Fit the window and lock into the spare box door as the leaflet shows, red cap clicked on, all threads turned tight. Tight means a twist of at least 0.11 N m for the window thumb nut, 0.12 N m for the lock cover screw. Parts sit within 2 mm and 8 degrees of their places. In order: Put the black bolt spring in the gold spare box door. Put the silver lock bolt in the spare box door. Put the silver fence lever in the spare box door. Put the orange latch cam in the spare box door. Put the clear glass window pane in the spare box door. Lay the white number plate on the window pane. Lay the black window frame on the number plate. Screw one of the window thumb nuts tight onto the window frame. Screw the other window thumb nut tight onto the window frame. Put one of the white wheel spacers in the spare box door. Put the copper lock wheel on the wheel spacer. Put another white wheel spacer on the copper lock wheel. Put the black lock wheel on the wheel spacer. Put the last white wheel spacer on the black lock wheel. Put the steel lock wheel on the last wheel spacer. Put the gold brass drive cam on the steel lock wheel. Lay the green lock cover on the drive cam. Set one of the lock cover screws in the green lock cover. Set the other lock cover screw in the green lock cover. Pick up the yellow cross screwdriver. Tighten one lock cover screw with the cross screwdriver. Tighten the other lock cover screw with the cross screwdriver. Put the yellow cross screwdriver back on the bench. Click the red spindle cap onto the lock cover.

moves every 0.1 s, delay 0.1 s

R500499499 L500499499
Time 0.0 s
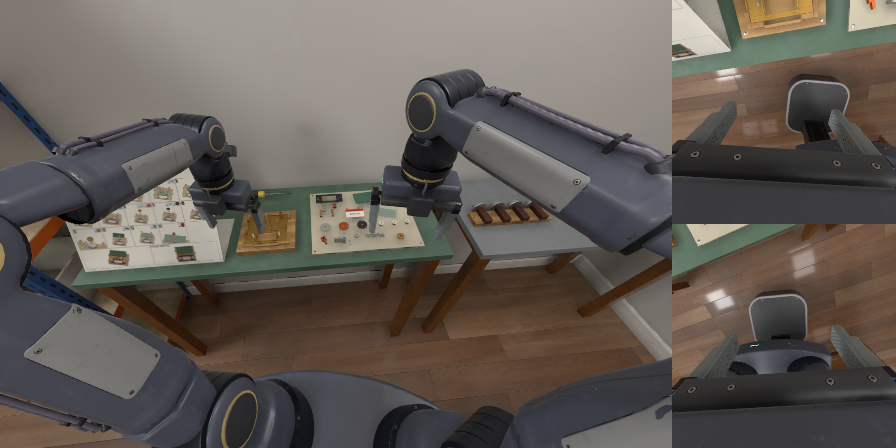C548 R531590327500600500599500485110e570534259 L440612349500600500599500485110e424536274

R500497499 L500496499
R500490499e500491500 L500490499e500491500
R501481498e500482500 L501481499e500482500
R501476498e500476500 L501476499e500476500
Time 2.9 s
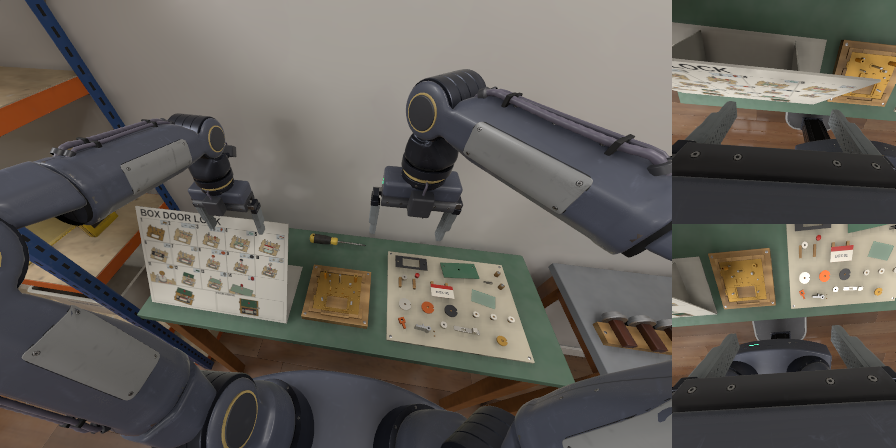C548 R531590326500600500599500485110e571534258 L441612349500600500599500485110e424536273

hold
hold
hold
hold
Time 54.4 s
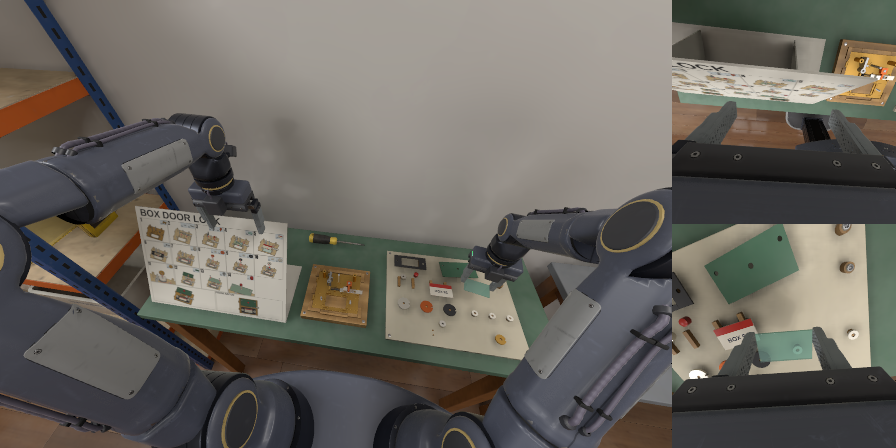C548 R594662339500600500593500463066e578547286 L440612349500600500599500485110e424536274

R441499497500496500500
R443499497500497501500
R443500497500497501500
R442500496500496501500e471496505
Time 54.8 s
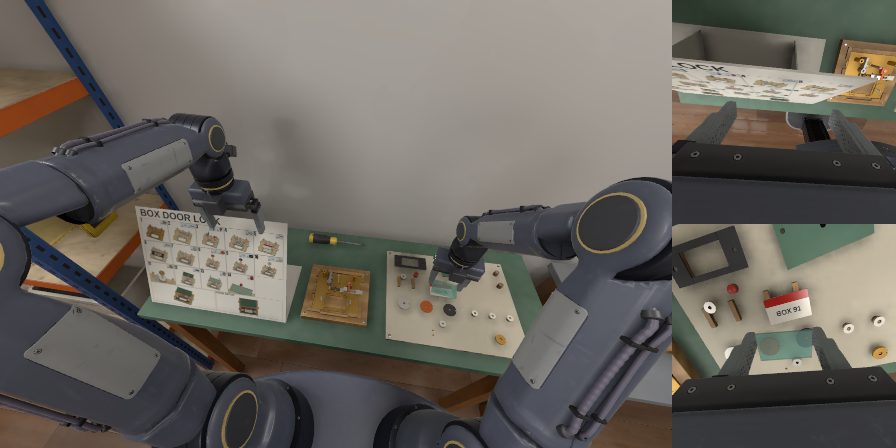C548 R573662338500600500595500467066e571544286 L440612349500600500599500485110e424536274

R442499496500496500500e469497505
R442499497500496500500
R443499497500496500500
R442499497500496501500
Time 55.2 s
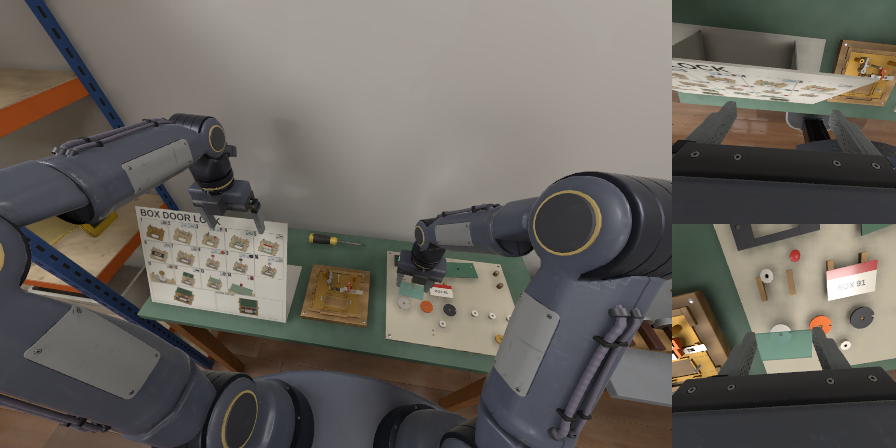C548 R550662337501600500596499472066e559543288 L440612349500600500599500485110e424536274

R444499497500496501500
R444500497500496500500
R442500497500496500500
R442500496500496500500
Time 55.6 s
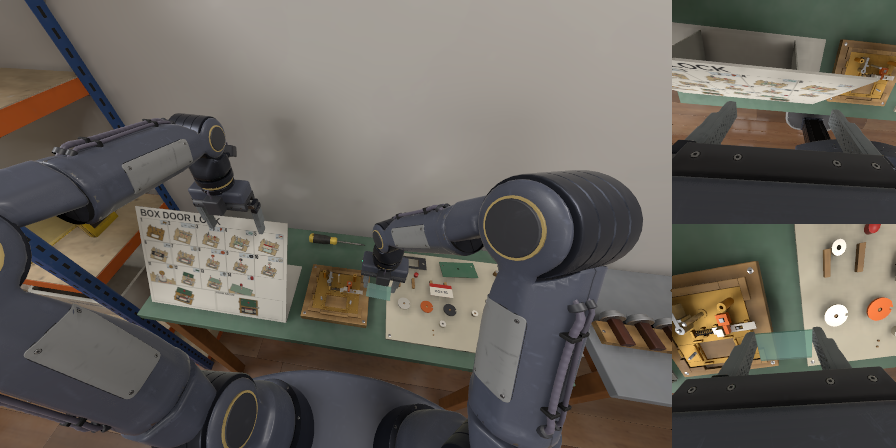C548 R526662337500600500598500478066e547544290 L440612349500600500599500485110e424536274

R446502497500497501500
R455513497501497501500
R466523498
R482525498
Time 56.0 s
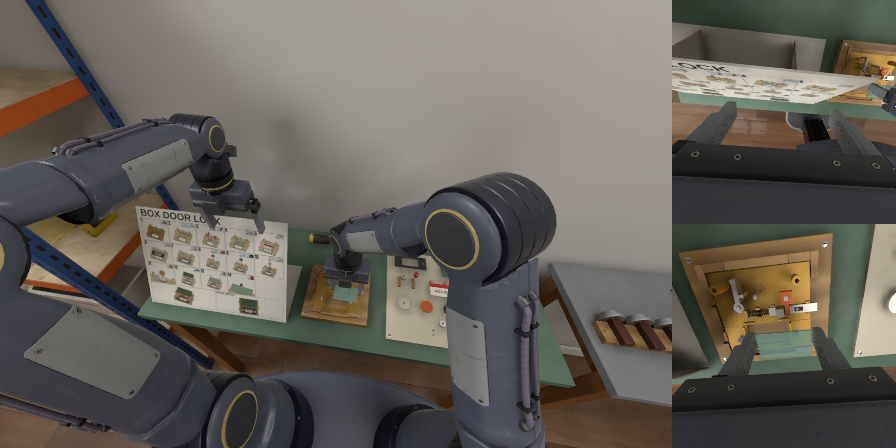C548 R502666336501600500599499483066e530549294 L440612349500600500599500485110e424536274

R493520499
R500511499500499500500
hold
hold
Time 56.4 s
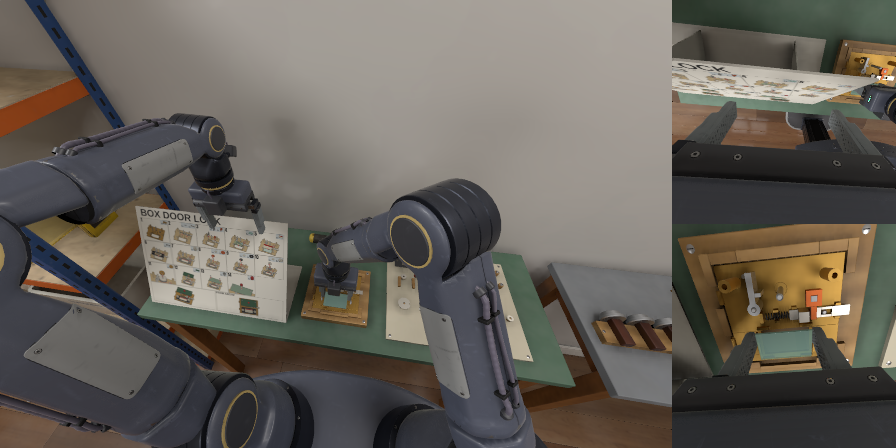C548 R499673336500600500599500484066e527552296 L440612349500600500599500485110e424536274

R501500499501500501500
R501499499504500502500
R501498500507500502500
R501499500506500501500
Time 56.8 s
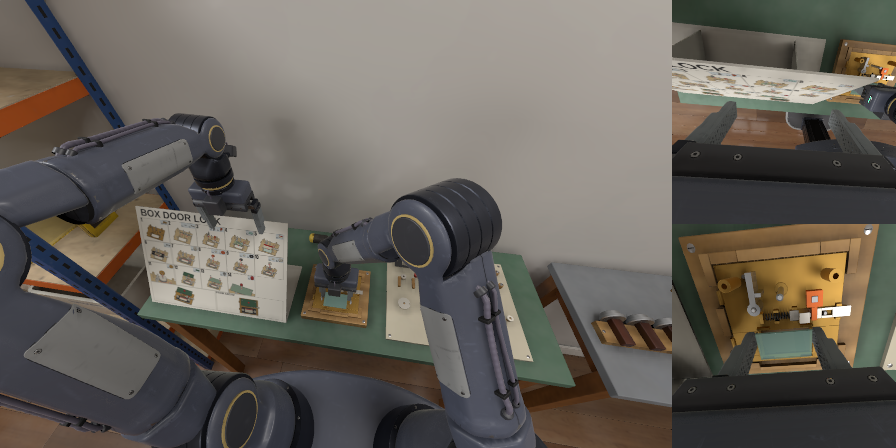C548 R499673336499600503599502484066e527551295 L440612349500600500599500485110e424536274

R501501499
R501502499
R501503499
hold
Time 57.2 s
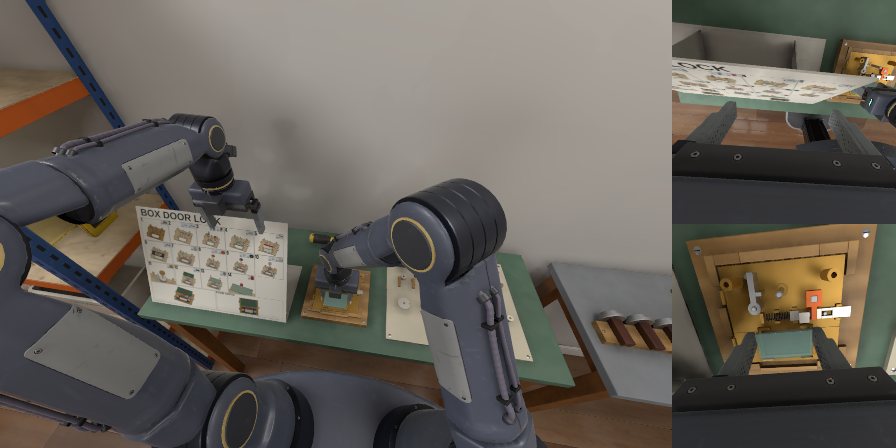C548 R499673336498600507599504484066e527551294 L440612349500600500599500485110e424536275

R502502498
R502501497
R503501497
hold
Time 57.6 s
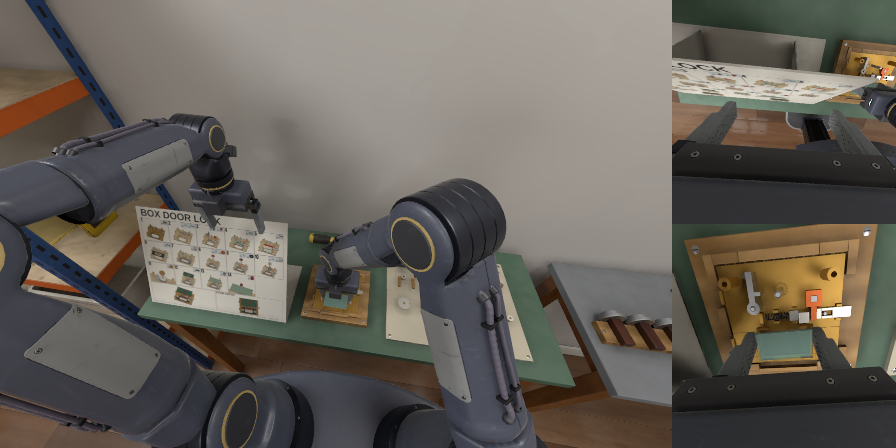C548 R499673336497600507599504484066e527551294 L440612349500600500599500485110e424536274

hold
R501500498500500500500
hold
hold
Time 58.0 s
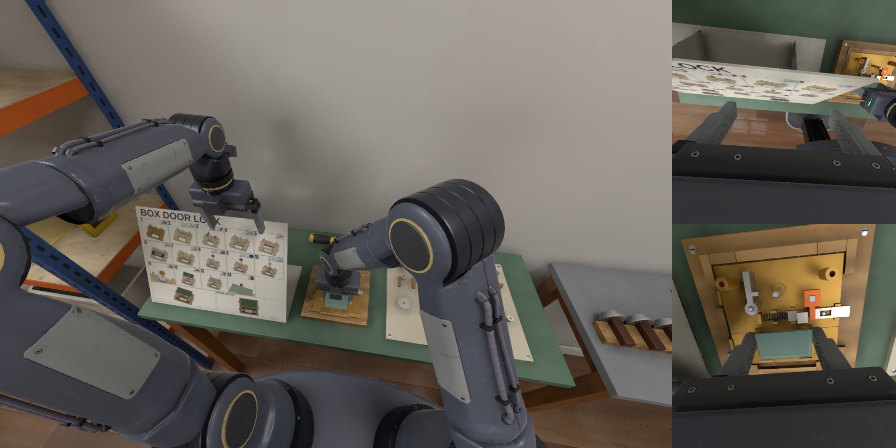C548 R499674335498600507599503484066e527551294 L440612349500600500599500485110e424536274

R501499498500500501510
R501499498500500501506
hold
hold
hold
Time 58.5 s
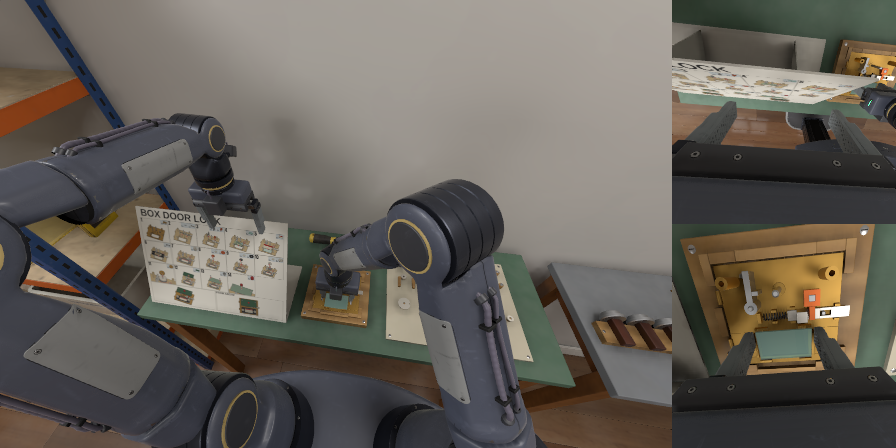C548 R500674335498600508599503484072e527551294 L440612349500600500599500485110e424536274

hold
R500498499
R500491499
R501482499
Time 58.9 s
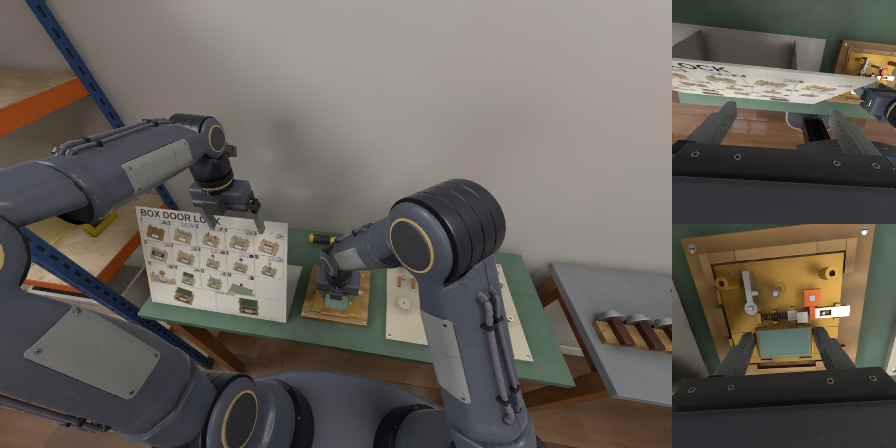C548 R499673335498600507599503484072e527551294 L440612349500600500599500485110e424536274

R505474500
R511472500499500500503
R527480502
R542491505
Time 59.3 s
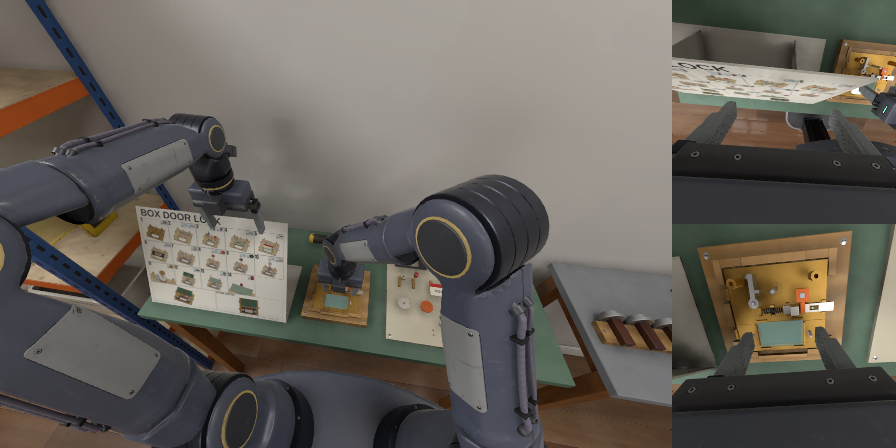C548 R505663336498600507599503484072e535545289 L440612349500600500599500485110e425536274

R553497507499500499500
R557499507498500499500
R560500506
R559500506499500500500
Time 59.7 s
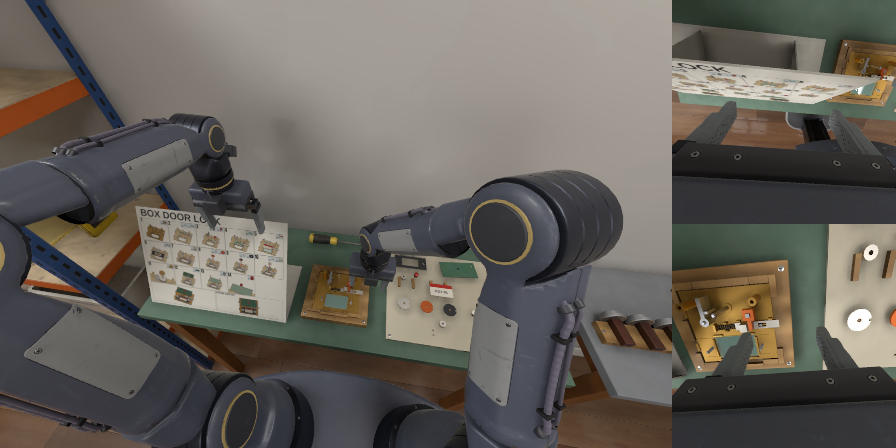C548 R524662338498600505599502484075e545544290 L440612349500600500599500485110e424536274

R560499507499500499500
R558499506498500499500
R558500507
R559500507499500499500
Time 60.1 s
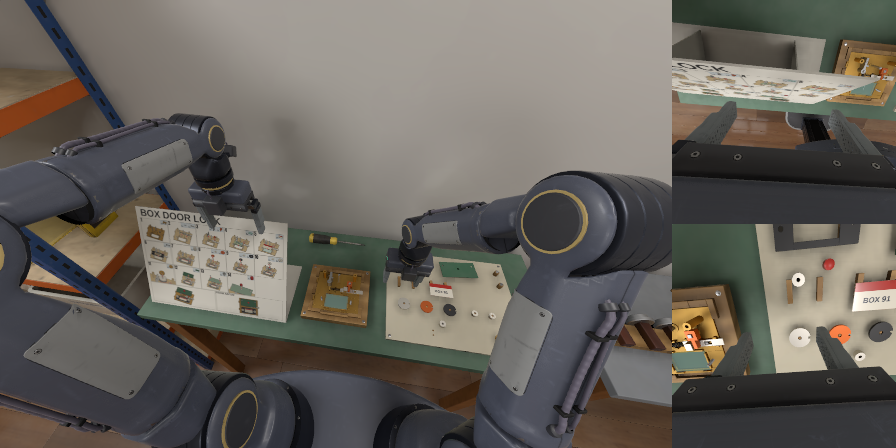C548 R548662341499600503599502484075e559544290 L440612349500600500599500485110e424536274

R558500507499500499500
R557501507499500499500
R550511506
R541521504499500499500
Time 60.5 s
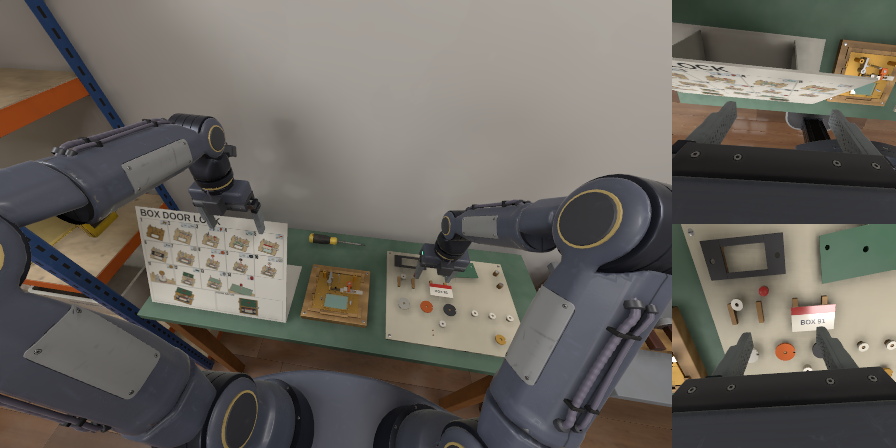C548 R574664344499600501599501484075e573547291 L440612349500600500599500485110e424536274

R524524502
R511521500
R502512499500500500500
hold
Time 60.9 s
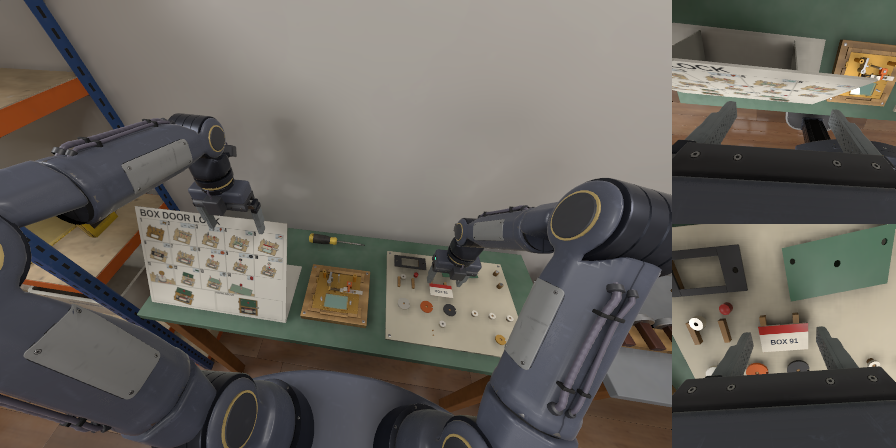C548 R580672345500600500599500484075e575552295 L440612349500600500599500485110e424536274

hold
hold
R499505499
R499511499
R500513499
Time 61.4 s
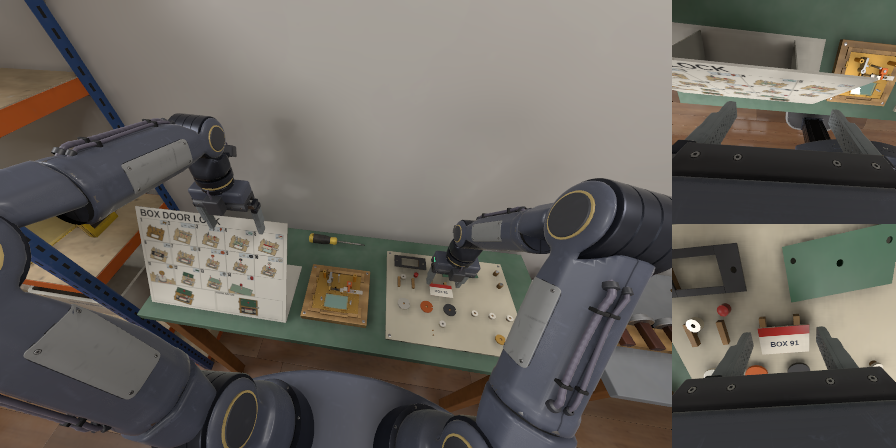C548 R580675345500600500599500484075e576554297 L440612349500600500599500485110e424536274

R500510500
R500506500
hold
hold
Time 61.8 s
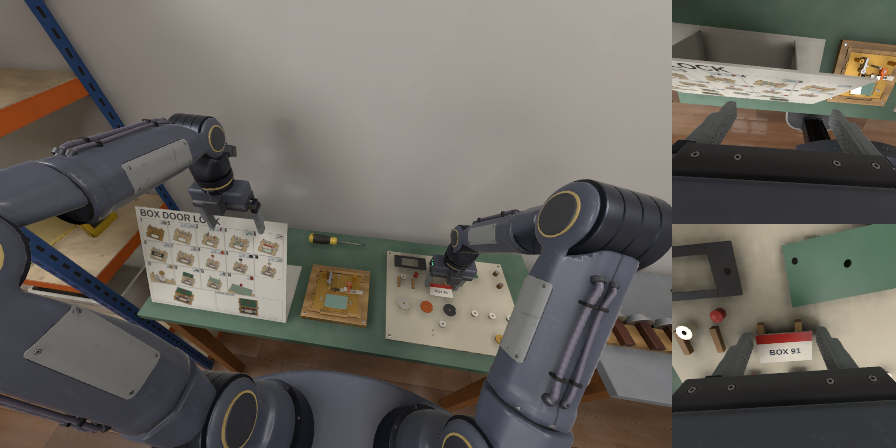C548 R580678345500600500599500484075e576555299 L440612349500600500599500485110e424536274

R500499499500500500482
hold
hold
hold
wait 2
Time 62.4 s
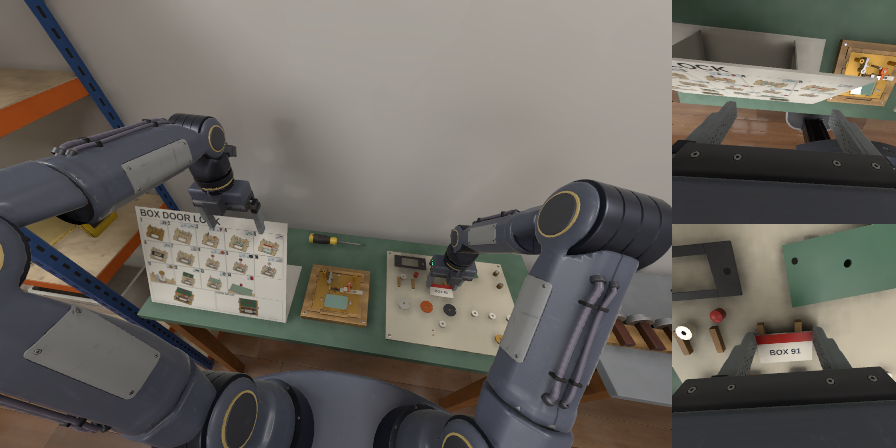C548 R580678345500600500599500484066e576555299 L440612349500600500599500485110e424536274

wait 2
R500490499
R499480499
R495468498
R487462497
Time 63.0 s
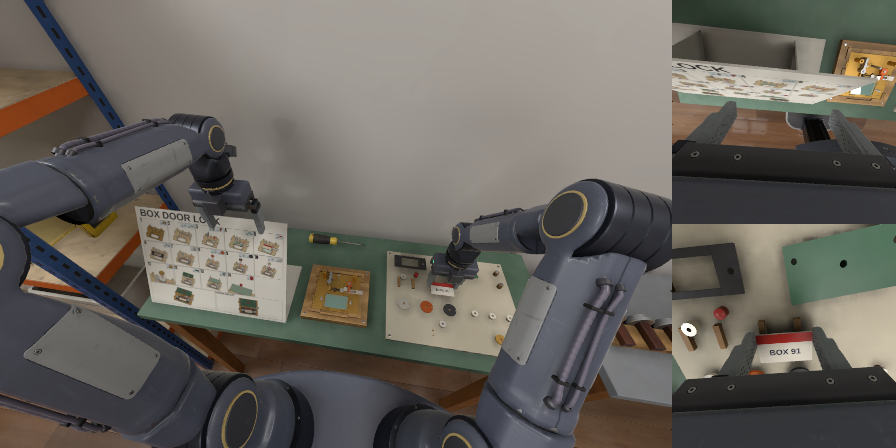C548 R580674345500600500599500484066e576553297 L440612349500600500599500485110e424536274

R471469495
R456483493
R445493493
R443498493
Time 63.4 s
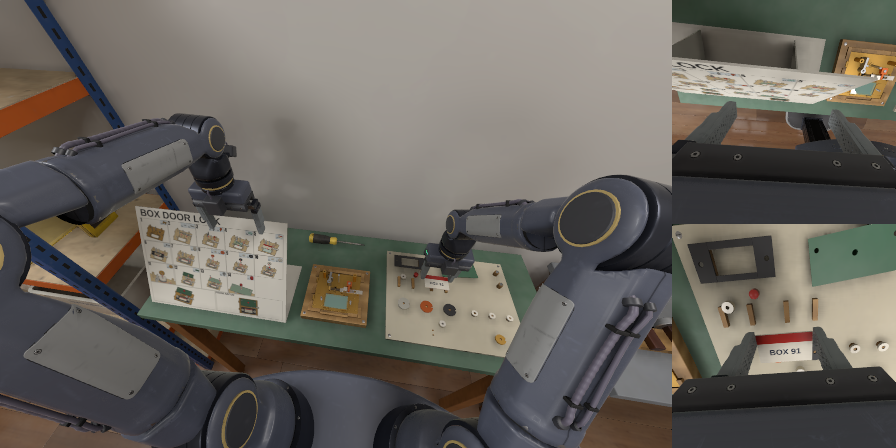C548 R569662344500600500599500484067e570546290 L440612349500600500599500485110e424536274

R440500492
R441500491
R441499491
R442499492
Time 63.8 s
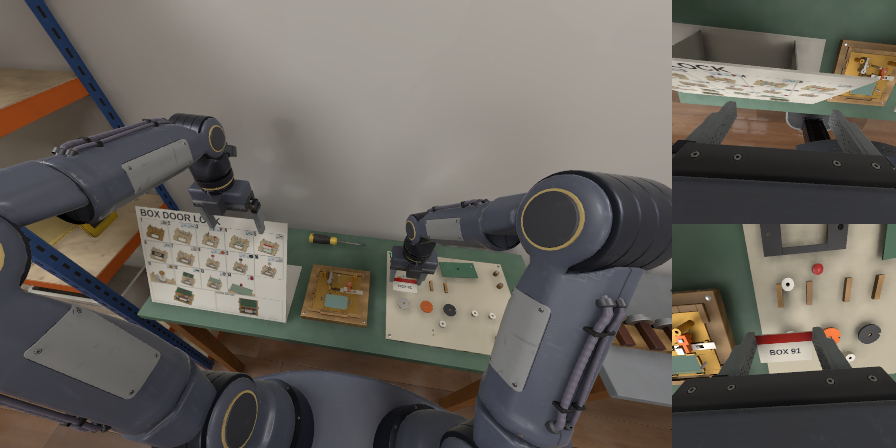C548 R542662341500600500599500484066e555544291 L440612349500600500599500485110e424536274

R442500492
R441500492
R442500492
R443502492
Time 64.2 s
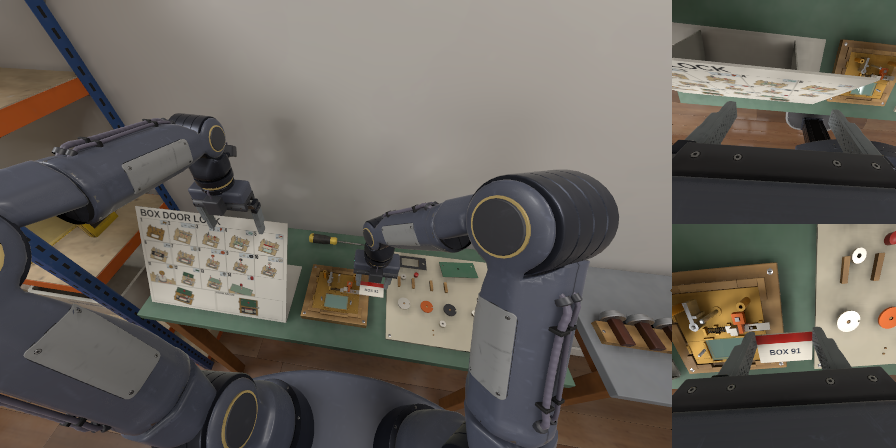C548 R518662338500600500599500484066e541545292 L440612349500600500599500485110e424536274

R452512493
R464522494
R480525497
R493521498
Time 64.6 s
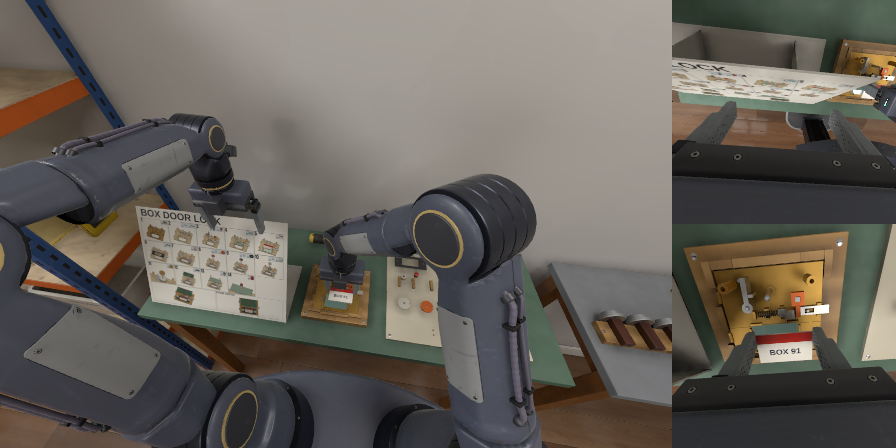C548 R501667336500600500599500484066e531549294 L440612349500600500599500485110e424536274

R500512499
hold
hold
hold
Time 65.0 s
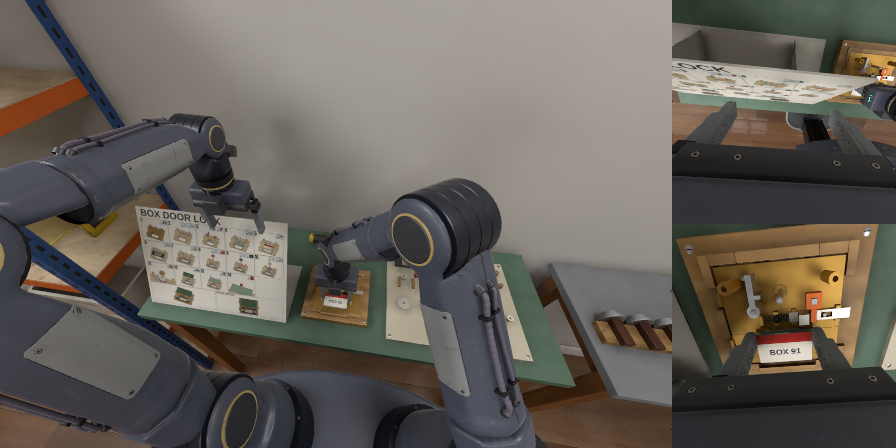C548 R499673336500600500599500484066e528553297 L440612349500600500599500485110e424536274

hold
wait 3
R501499499503500501500
R501498499507500502500
R501498499508500502500
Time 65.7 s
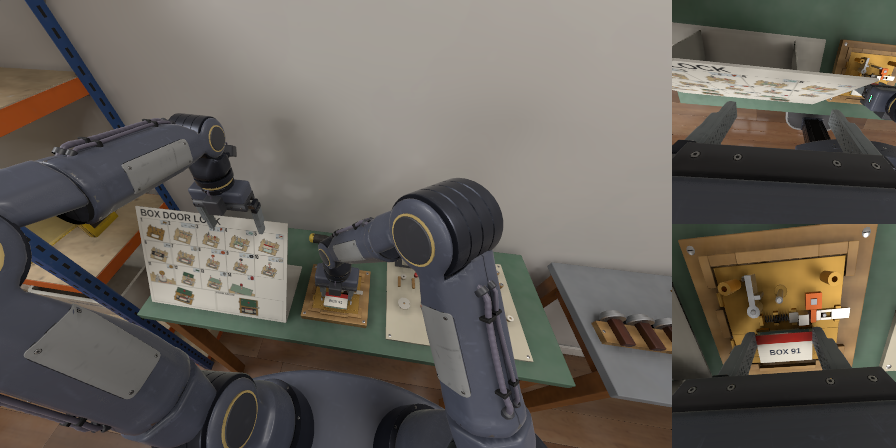C548 R499673336499600502599501484066e528552296 L440612349500600500599500485110e424536274

R501500499
hold
R501502499
R501501499
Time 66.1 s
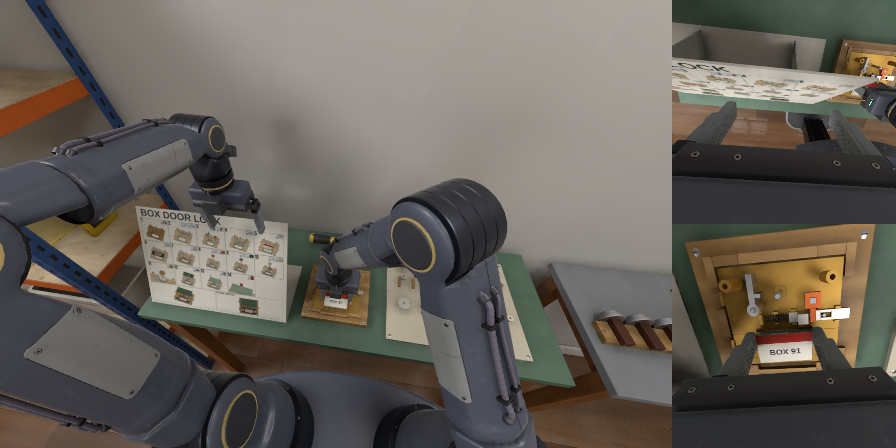C548 R499673336498600508599503484066e527551294 L440612349500600500599500485110e424536274

hold
R502499498
R502499497
hold
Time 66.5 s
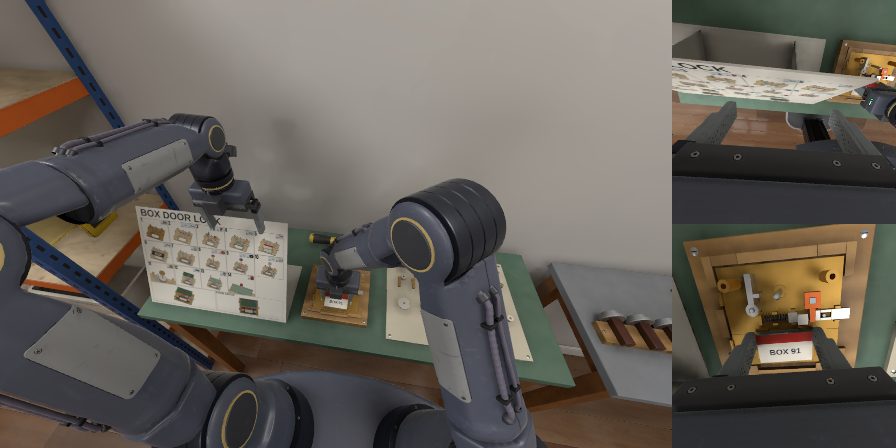C548 R500673336498600508599504484066e527551294 L440612349500600500599500485110e424536274

hold
R502500498500500500510
R502500498500500500506
hold
hold
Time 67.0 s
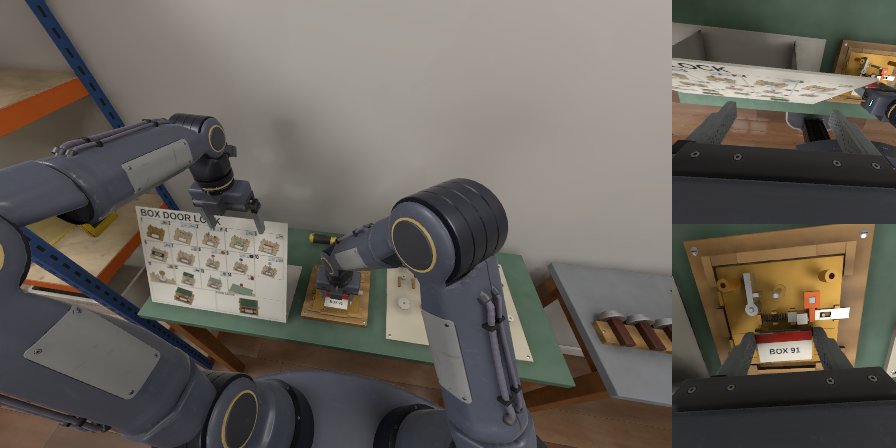C548 R500673335498600508599504485076e527550294 L440612349500600500599500485110e424536274

hold
hold
R500495499
R500487499
R503478500
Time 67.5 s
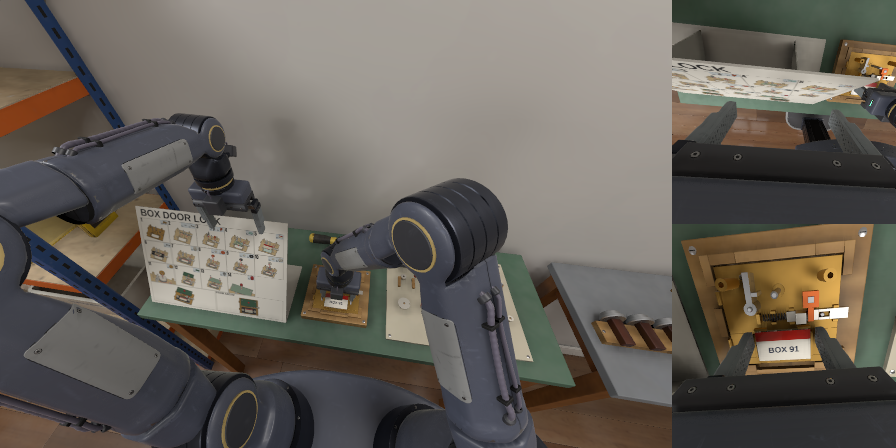C548 R500673335498600508599504485072e527550294 L440612349500600500599500485110e424536274

R507472502
R517475507499500500538
R531486515
R544496522498500499500
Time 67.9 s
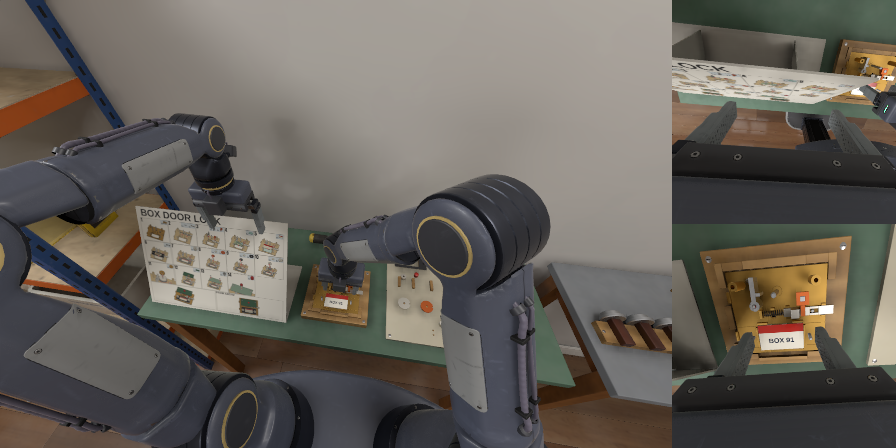C548 R504663338498600508599504485072e536545291 L440612349500600500599500485110e424536275

R550499525498500499500
R552499526498500499500
R552499526498500499500
R552500527
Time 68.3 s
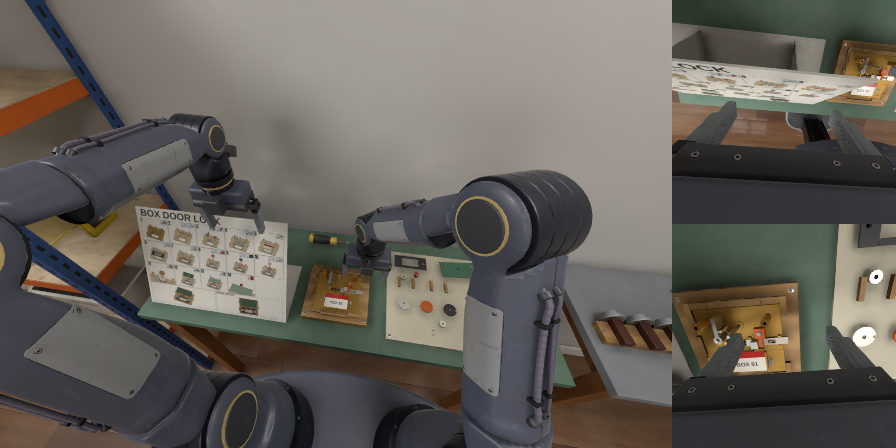C548 R522662347499600505599502484105e545547294 L440612349500600500599500485110e424536274

R553500527499500500500
R552499526498500499500
R552499527498500499500
R547506524
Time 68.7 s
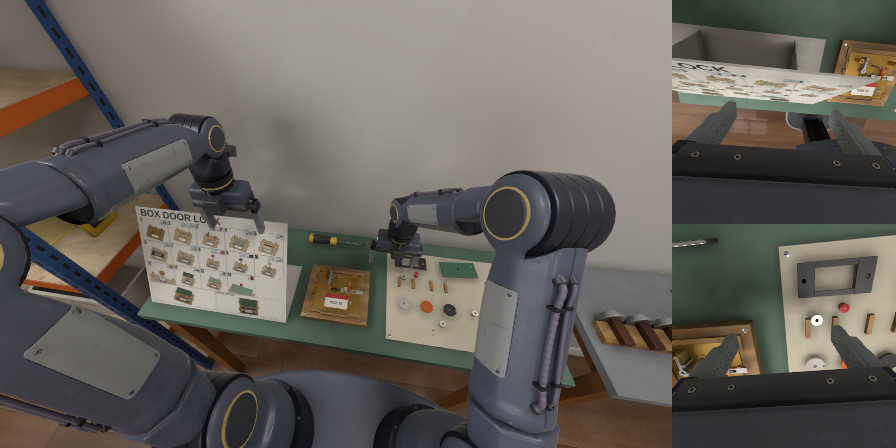C548 R546662359499600502599501485110e559552301 L440612349500600500599500485110e424536274

R541517520499500499500
R529523514
R515523507
R504516502500500500500
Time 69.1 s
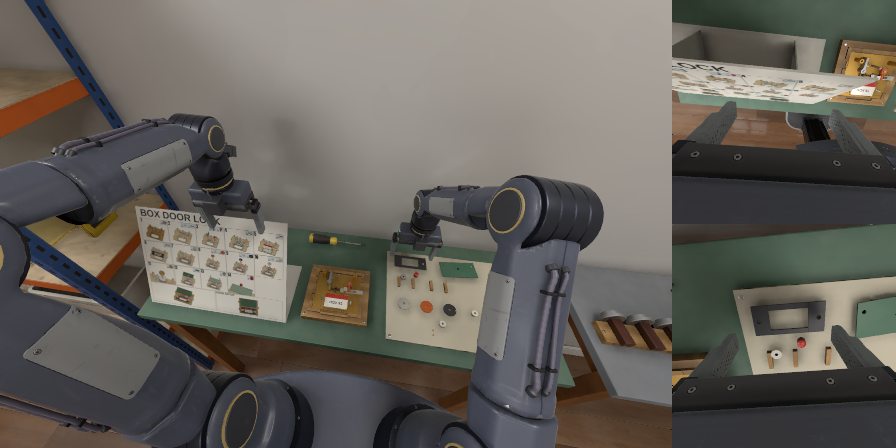C548 R560668367500600500599500485110e564559306 L440612349500600500599500485110e424536274

hold
R500501499
hold
hold
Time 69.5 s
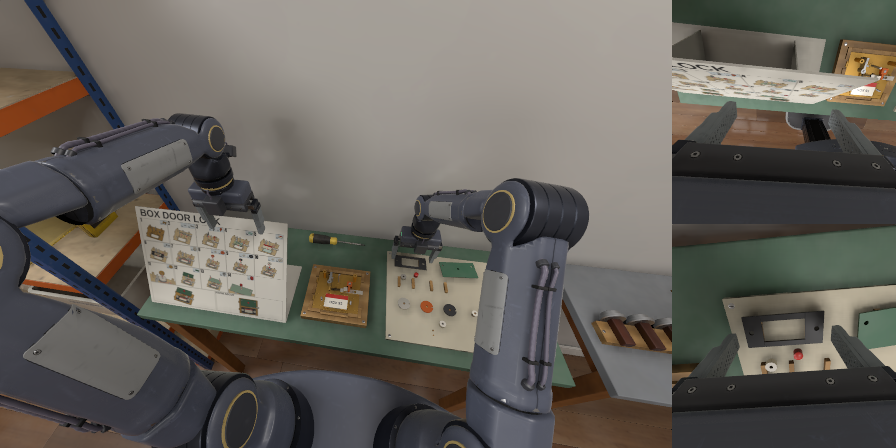C548 R561672367500600500599500485110e564561309 L440612349500600500599500485110e424536274

hold
R501505499
R501511498500501500500
R501513498
R500510498
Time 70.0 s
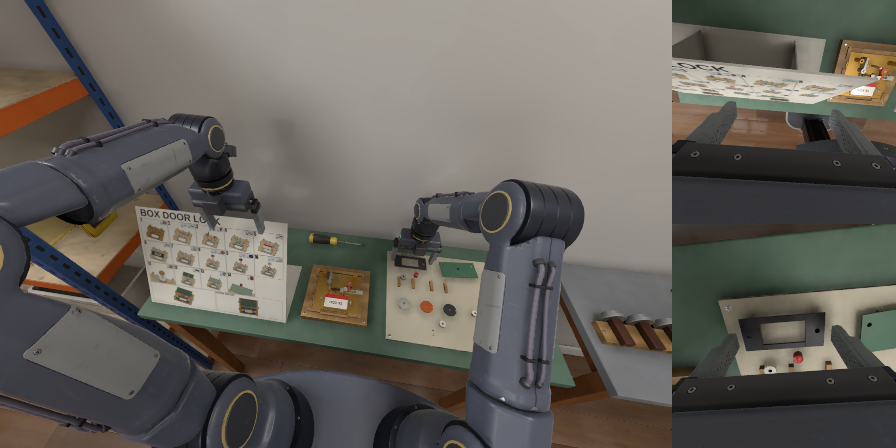C548 R562676367500600500599500484110e564563310 L440612349500600500599500485110e424536274

R500506499
hold
hold
R500499499501500500484
